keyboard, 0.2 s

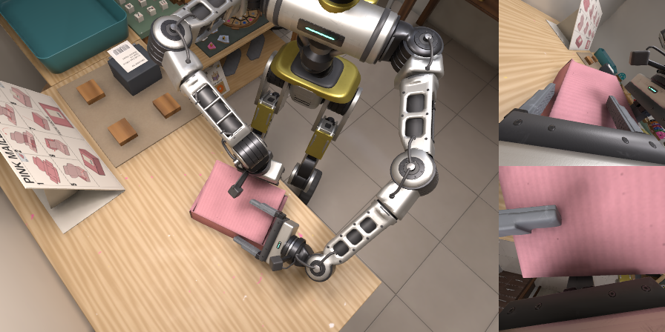R 102 830 360, 27 96 10, -88 20 43, 0. L 50 828 239, -79 25 55, 35 -56 75, 96. Base. Camera 920, 6 90 43, 100 -7 0

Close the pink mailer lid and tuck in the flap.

R> a2 f3 s3 k4 j1 z4 L> f3 w2 k5 e1
